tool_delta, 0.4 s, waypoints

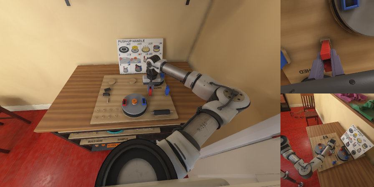R 73 499 477, 0 100 0, -100 0 -7, 15. Base. Head -4 49. Camera 571, 0 75 66, 100 0 0

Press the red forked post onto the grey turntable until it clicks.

R526547450500500500485 B499500500
